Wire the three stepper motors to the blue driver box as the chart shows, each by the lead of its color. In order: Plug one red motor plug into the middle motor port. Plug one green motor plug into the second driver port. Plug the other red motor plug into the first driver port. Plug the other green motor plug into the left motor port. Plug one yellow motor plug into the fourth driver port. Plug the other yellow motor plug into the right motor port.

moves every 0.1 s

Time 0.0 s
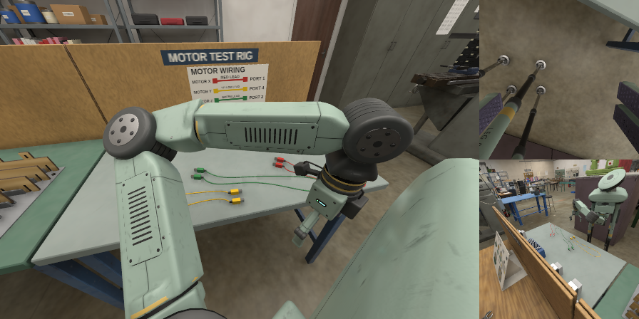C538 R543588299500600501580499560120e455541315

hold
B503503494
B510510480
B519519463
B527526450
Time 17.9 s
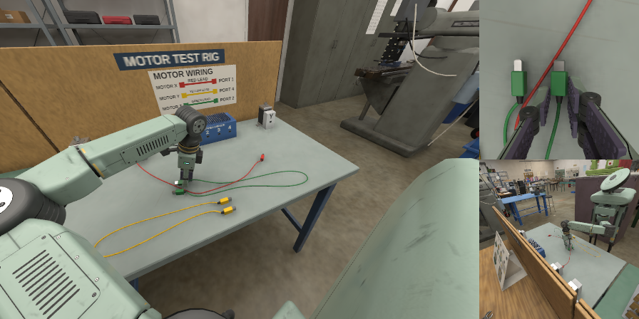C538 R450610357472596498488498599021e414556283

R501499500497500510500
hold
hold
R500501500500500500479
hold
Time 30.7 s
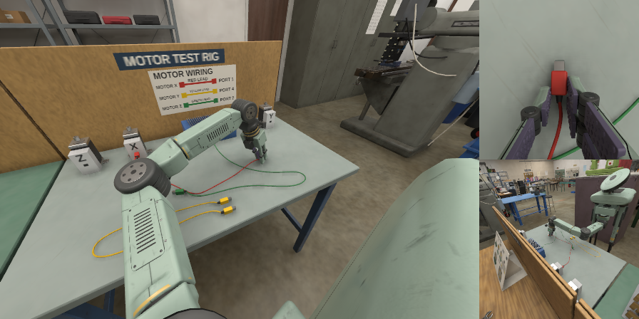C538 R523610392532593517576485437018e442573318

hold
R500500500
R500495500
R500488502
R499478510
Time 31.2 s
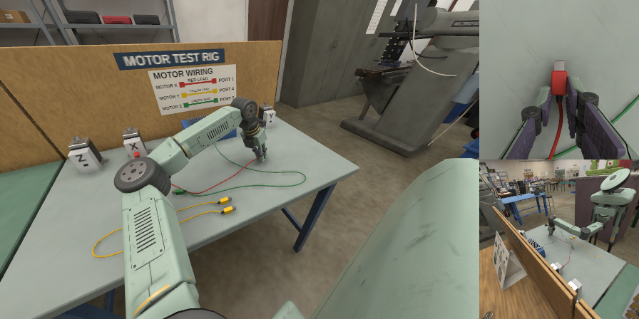C538 R523607392532593517576485437017e443572318

R497471519
R496467524
R497467525501500500500
R497467525
R497467525
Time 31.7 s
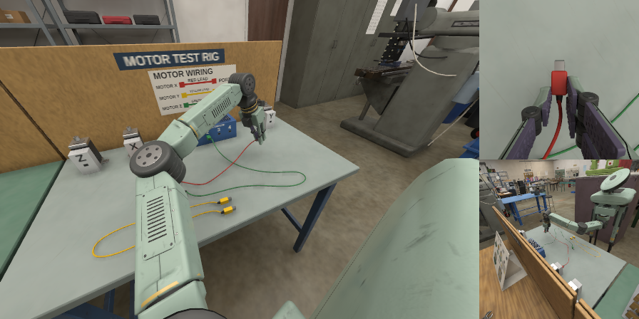C538 R521590404532593517576485437017e454563323

R497468524
R496469523
R498482514
R499494505
hold
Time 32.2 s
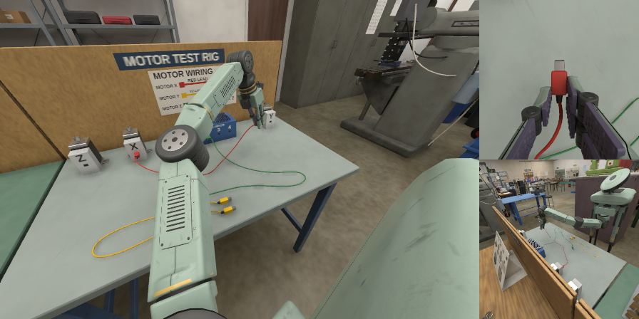C538 R520578413532593517576486437017e468555325

R499500500
hold
hold
hold
R492502498500496502500
R483504496501492505500
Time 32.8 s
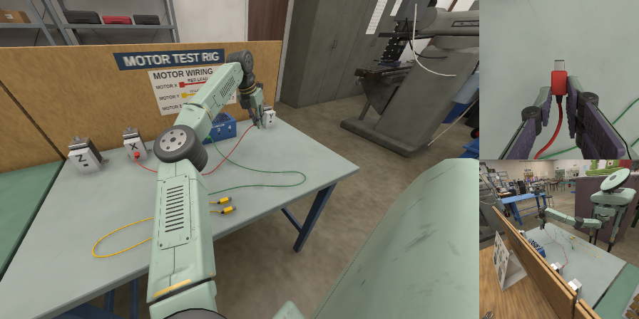C538 R519578413530593519578487438017e466555325

R474504493502488507500
R468505491502485507500
R465506491503483506500e467500487
R463507491503482505500
R463507490502482504500
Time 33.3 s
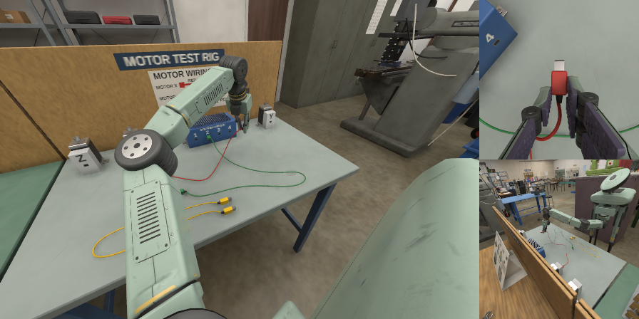C538 R502582408512595530593499463017e449554318

R463507489501482503500
R462507489501482502500
R460507490500482501500
R459507490499482500500
R460508490499482500500
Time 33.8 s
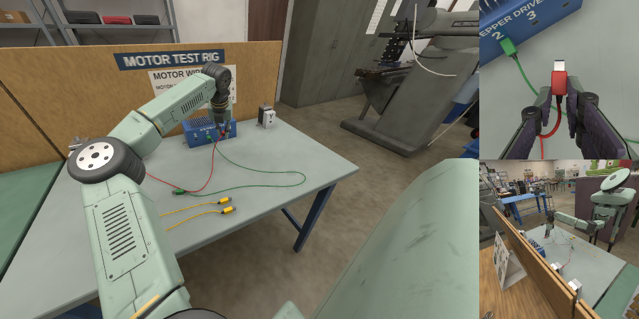C538 R480586403499594533600502497017e436553309

R461510492499482501500
R461512495498481502500
R463514500498482503500
R466516505499482504500
R475516510499485505500
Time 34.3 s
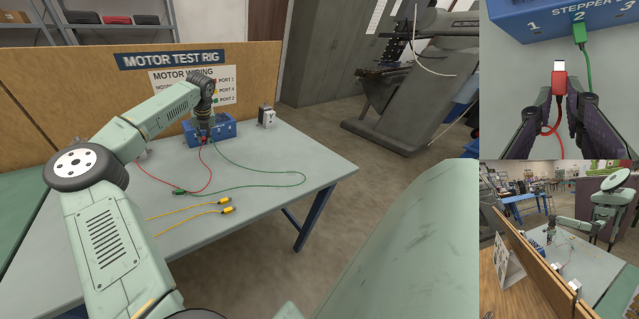C538 R460593401485595528595506531017e431554305

R483515513500487505500
R490512512500491504500
R494508508500494503500
R498503504501497502500
hold
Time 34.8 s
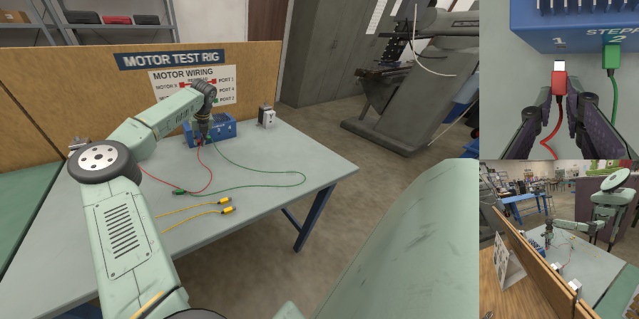C538 R454598406475594524588512545017e435555309

hold
hold
R498504504
R496507508
R497507508
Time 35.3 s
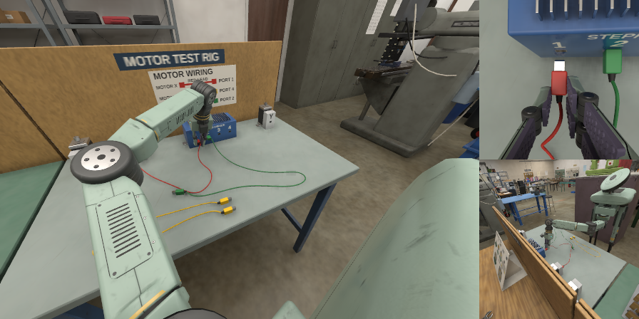C538 R453600408475594525588512545017e436556310

R498504507
R497501505501500500500
R497500505
R498500505
R498501504
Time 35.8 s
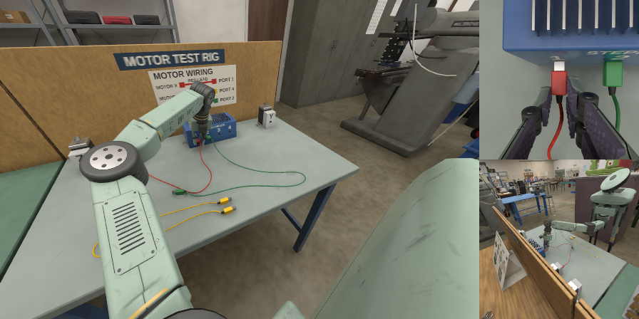C538 R452601411475593525588512545017e438557312

hold
R499500502
hold
hold
R499501502503501496500
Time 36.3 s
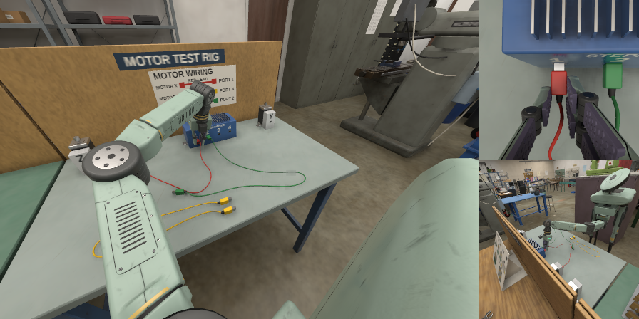C538 R452601412475594525588512545017e438557312

R498501502504503492500
R497502504503502494500
R497503507
R498503507
R497503508501501500500
